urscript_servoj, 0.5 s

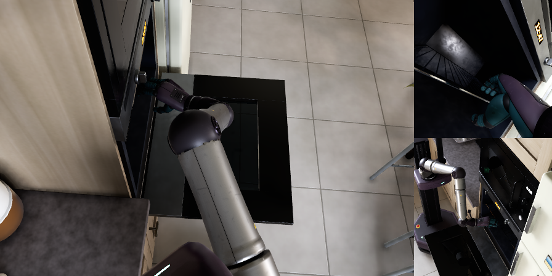R joints -27 72 -28 76 -48 -81 42, 658 301 979, 28 66 -70, 27 64 72, 60, tips 15 9 125, 21 84 125, 4 84 125, -12 85 122, -27 84 111. Torso joints 780. Camera -9 151 1926, 50 -3 -86, 5 -100 7
servoj([-0.4702, 1.2596, -0.4937, 1.3326, -0.8328, -1.4084, 0.7391])
rq_move(96)
set_thumb([0.015, 0.009, 0.125])
set_index([0.021, 0.084, 0.125])
set_middle([0.004, 0.084, 0.125])
set_ring([-0.012, 0.085, 0.122])
set_little([-0.027, 0.084, 0.111])
set_torso([0.780])

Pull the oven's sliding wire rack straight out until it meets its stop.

servoj([-0.5065, 1.3328, -0.4535, 1.1500, -0.8079, -1.2749, 0.7928])
rq_move(145)
set_thumb([0.015, 0.018, 0.125])
set_index([0.021, 0.074, 0.125])
set_middle([0.004, 0.074, 0.125])
set_ring([-0.012, 0.075, 0.122])
set_little([-0.028, 0.079, 0.109])
